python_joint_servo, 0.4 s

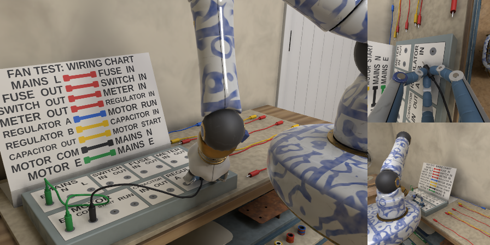R joints -37 51 23 136 -98 63 3, 356 159 66, 60 -37 -71, -61 36 -70, 10, tips 0 -12 147, 14 3 146, -12 2 147. Torso joints 591. Base. Camera -195 664 461, 73 -60 -34, -63 -77 0
arm.servo_j([-0.648, 0.896, 0.398, 2.371, -1.709, 1.094, 0.047])
arm.gripper.move(0.010)
arm.move_thumb(0.000, -0.012, 0.147)
arm.move_index(0.014, 0.003, 0.146)
arm.move_middle(-0.012, 0.002, 0.147)
torso.move(0.591)
base.move(0.000, 0.000, 0.000)

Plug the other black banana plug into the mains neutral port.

arm.servo_j([-0.645, 0.895, 0.397, 2.370, -1.706, 1.092, 0.044])
arm.gripper.move(0.000)
arm.move_thumb(0.000, 0.006, 0.138)
arm.move_index(-0.008, -0.005, 0.133)
arm.move_middle(0.007, -0.004, 0.134)
